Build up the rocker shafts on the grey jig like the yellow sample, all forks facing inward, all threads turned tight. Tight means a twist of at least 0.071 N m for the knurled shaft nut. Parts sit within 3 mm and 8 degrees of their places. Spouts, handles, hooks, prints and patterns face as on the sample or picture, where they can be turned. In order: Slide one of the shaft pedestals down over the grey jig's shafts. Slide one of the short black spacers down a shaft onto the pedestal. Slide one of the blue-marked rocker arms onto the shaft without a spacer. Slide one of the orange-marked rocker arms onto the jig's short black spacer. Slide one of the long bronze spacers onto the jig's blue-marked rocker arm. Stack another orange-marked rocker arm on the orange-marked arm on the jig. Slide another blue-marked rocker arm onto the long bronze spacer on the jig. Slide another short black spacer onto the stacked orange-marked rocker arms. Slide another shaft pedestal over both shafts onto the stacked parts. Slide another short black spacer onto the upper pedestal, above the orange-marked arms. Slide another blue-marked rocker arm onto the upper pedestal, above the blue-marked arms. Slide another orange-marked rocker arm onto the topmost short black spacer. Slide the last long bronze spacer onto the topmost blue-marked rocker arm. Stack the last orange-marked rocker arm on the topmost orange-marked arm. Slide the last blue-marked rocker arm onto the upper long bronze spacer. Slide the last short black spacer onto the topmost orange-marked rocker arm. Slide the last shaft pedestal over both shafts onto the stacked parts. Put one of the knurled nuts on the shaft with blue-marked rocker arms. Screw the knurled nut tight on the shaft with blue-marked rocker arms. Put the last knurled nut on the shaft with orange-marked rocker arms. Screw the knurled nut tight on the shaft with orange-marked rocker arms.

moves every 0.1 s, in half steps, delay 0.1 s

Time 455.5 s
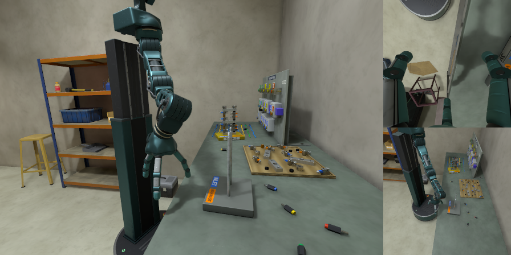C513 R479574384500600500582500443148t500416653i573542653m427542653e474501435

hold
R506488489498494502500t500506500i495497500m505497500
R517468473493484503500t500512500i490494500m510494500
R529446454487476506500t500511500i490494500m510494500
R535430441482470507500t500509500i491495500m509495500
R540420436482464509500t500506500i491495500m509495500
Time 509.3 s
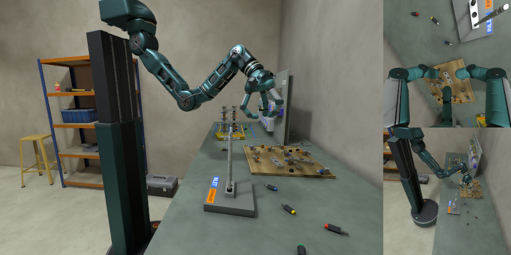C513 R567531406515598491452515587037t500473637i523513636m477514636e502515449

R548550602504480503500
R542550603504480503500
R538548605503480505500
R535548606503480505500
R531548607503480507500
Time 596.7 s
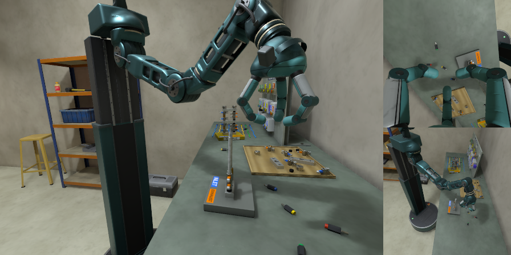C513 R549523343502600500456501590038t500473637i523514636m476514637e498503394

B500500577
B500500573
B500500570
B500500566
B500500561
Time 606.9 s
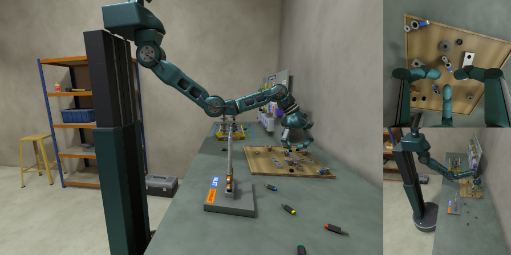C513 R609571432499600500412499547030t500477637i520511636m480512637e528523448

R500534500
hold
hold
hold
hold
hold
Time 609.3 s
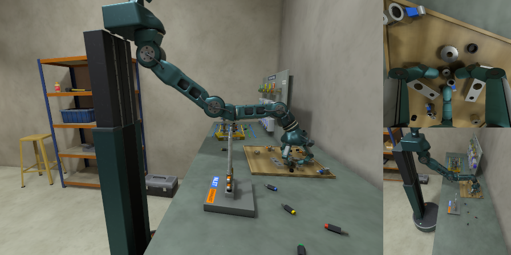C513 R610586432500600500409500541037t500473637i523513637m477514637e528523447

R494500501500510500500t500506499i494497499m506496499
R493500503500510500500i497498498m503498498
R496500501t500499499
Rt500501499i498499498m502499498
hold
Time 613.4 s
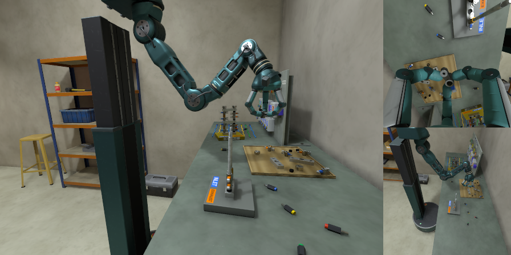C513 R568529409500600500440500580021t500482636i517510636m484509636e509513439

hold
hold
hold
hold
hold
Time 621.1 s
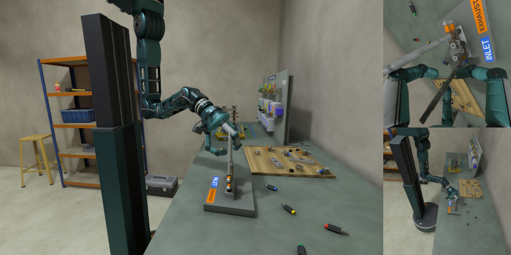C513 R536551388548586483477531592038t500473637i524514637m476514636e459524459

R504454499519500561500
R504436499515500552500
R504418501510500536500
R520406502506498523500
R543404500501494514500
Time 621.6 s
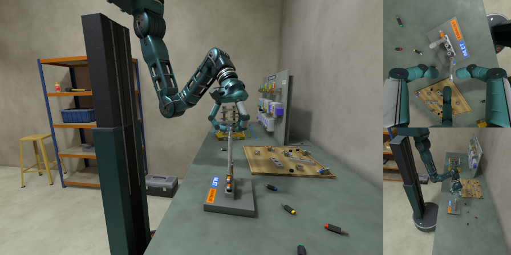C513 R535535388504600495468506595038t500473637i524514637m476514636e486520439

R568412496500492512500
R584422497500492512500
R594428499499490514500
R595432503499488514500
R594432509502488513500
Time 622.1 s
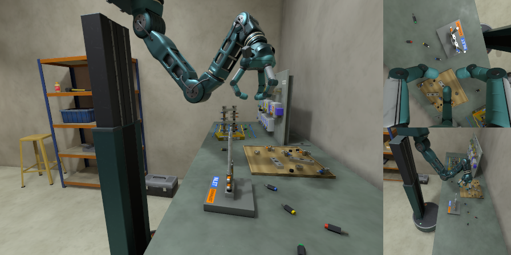C513 R553512388491600495461501592038t500473637i524514637m476514636e513503428

R591434515504490513500
R576444516506490511500
R560456517505490507500
R535476510504494503500
R511492504
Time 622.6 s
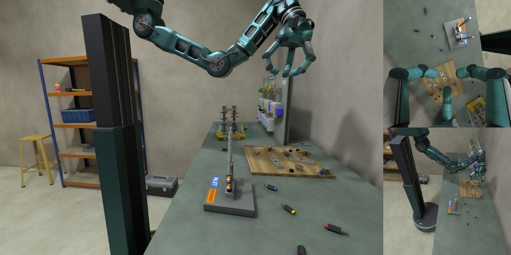C513 R575496392480598498452492588038t500473637i524514637m476514636e532481427

hold
hold
hold
hold
hold
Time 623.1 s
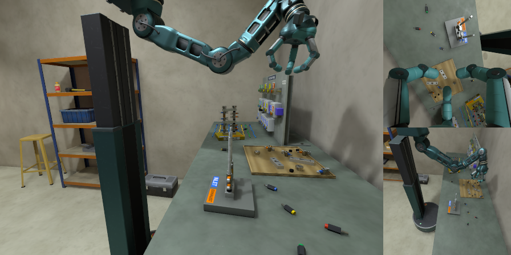C513 R577495392480598498452492587038t500473637i524514637m476514636e533479427

R500502500
hold
hold
hold
B497500500
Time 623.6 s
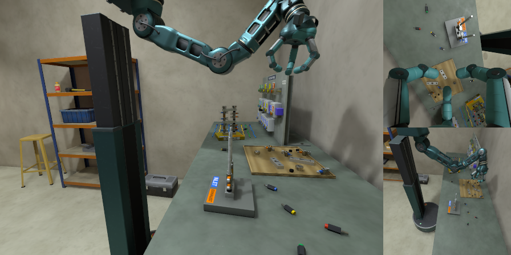C513 R577495392480598498452492587038t500473637i524514637m476514636e533480427

B487500500
B472500500
B458500500
B448500500
B444500500
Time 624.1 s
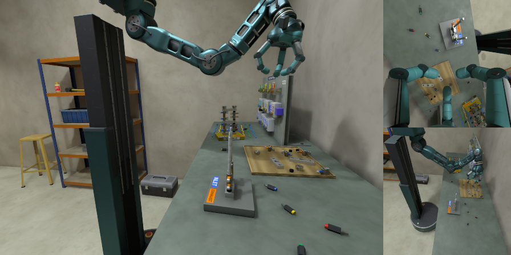C513 R565496395479598498452491587038t500473637i524514637m476514636e523480430

R494496501 B445500500
B452500501
B463500501
B477500500
B491500501
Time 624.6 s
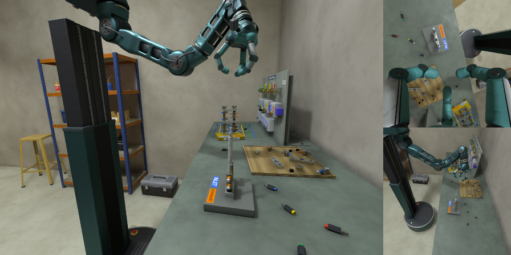C513 R538494401481598498451492587038t500473637i524514637m476514636e496480436

B500500507
B502500517
B501500528
R499498504 B500500538
R495496507 B499500547
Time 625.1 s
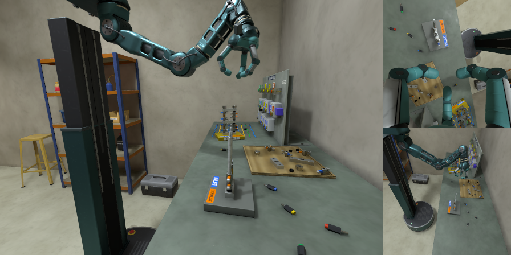C513 R543495409480598497446491584038t500473637i524514637m476514636e496480441

B499500555
R500500502 B500500562
B500500568
R504502501 B500500573
B500500577
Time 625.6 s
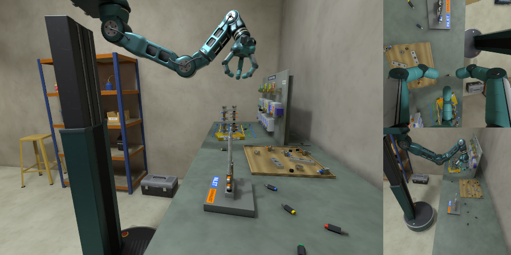C513 R552495443481598493429492570038t500473637i524514637m476514636e500480461

B500500579
B500500580
B500500578
B500500576
B500500572
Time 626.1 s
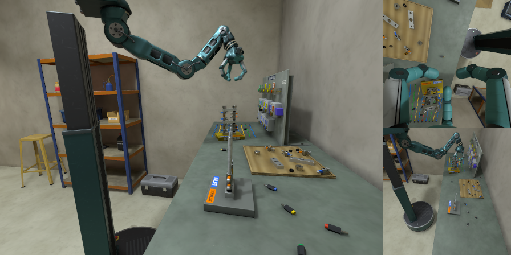C513 R553495488484598487411492546038t500473637i524514637m476514636e498480490

B500500568
B500500562
B500500554
B500500545
B500500536
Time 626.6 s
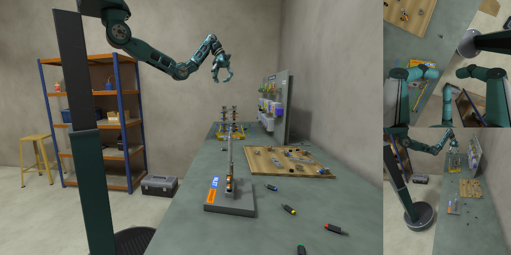C513 R545495522488598484403492523038t500473637i524514637m476514636e490480512

R503500496 B500500526
B500500516
R503500496 B501500506
B508500500
R500500498 B519500499
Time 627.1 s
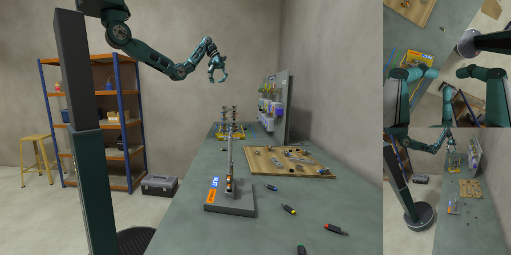C513 R541495531489598483402492517038t500473637i524514637m476514636e486480519

B532500499
B544500499
B553500499
B559500500
B562500500
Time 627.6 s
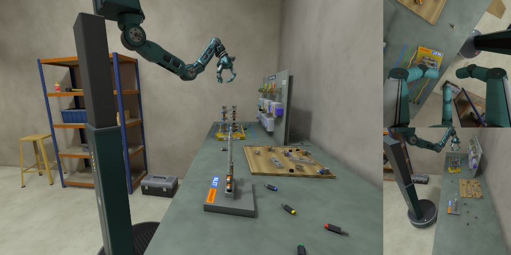C513 R559495544489598483402492517038t500473637i524514637m476514636e501480530

B563500500
B561500500
B556500500
B548500500
B538500499
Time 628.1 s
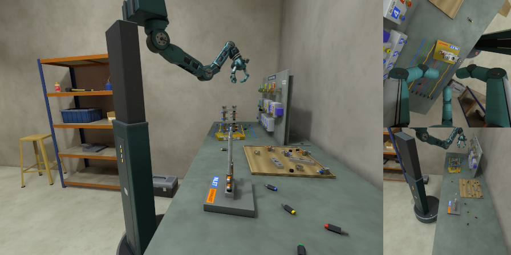C513 R585495564489598483402492517038t500473637i524514637m476514636e527480551

B526500499
B513500500
B503500497
B499500490
B499500479
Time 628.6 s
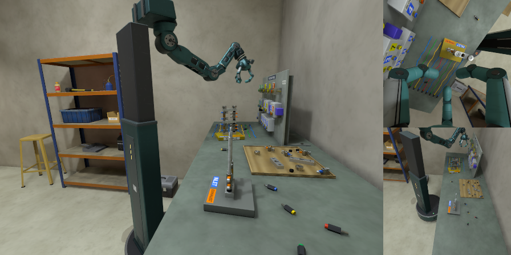C513 R593495568489598483402492518038t500473637i524514637m476514636e538480557

R502500498 B500500468
B501500458
R506504499 B501500449
B500500441
R497498495 B500500435
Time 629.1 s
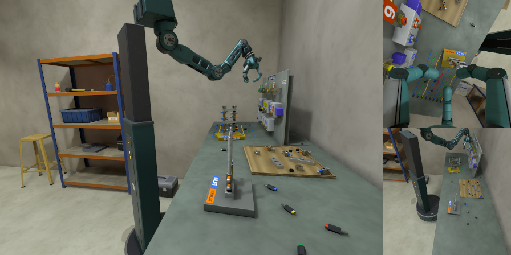C513 R601495545486598485406492534038t500473637i524514637m476514636e545480542

B500500429
R498498498 B500500425
B500500423
B500500421
B500500421
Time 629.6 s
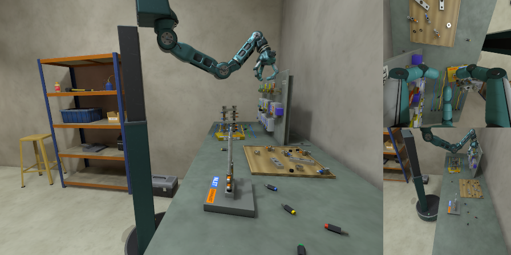C513 R605495506483598489418492557038t500473637i524514637m476514636e550480521

B500500422
B500500425
B500500430
B500500436
B500500443
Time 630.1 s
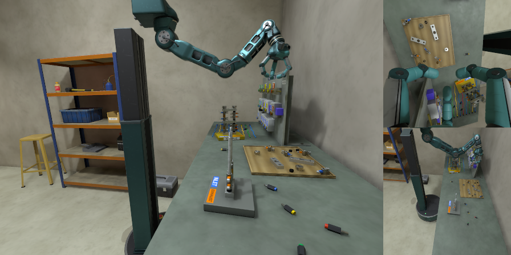C513 R597495461481598495439492579038t500473637i524514637m476514636e549480490

B500500450
B500500460
R500500502 B500500470
B500500480
R501500504 B500500490
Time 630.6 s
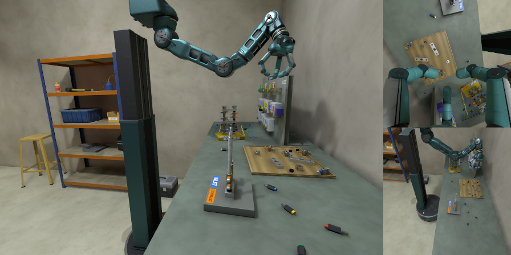C513 R589495442480598498450492586038t500473637i524514637m476514636e546480478

R503500505
hold
hold
hold
hold
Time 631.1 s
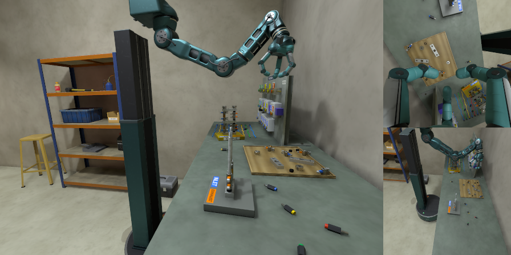C513 R589495442480598498451492587038t500473637i524514637m476514636e545480477

hold
R500506500
R500514502e500514500
R500524502e500524500
R500530500e502532500
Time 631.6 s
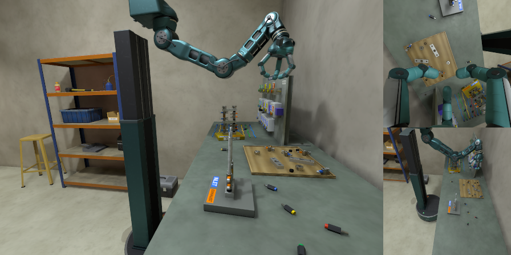C513 R589497442480598498451492587038t500473637i524514637m476514636e545481477

R500536498e502538498
R500544498e500544500
R500552500e498548502
R500552502e496548501
R500544500e498542502
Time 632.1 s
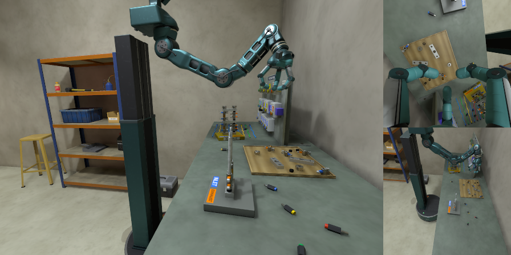C513 R589511442480598498451492587038t500473637i524514637m476514636e545495477

R500536500e500538500
R500538500e500538500
R500536500e500538500
R500536500e502538500
R500540500e502540500
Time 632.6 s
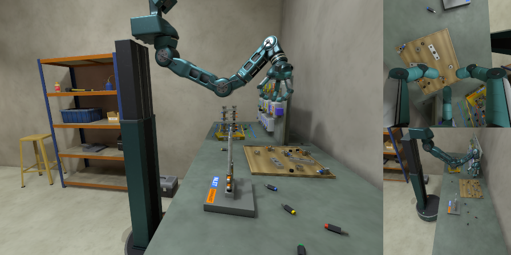C513 R589520442480598498451492587038t500473637i524514637m476514636e545503477

R500544500e500542500
R500542500e500540500
R500538500e500538500
R500536500e500538500
R500536500e502538500
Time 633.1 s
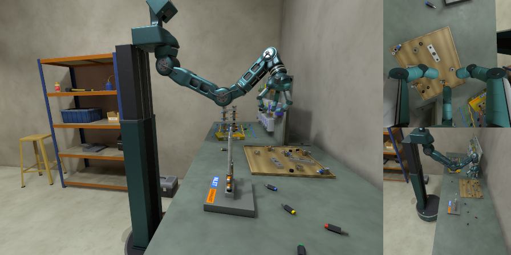C513 R589531442480598498451492587038t500473637i524514637m476514636e545514477

R500540500e500540500
R500540500e500540500
R500538500e500540500
R500538500e500540500
R500542500e500540500
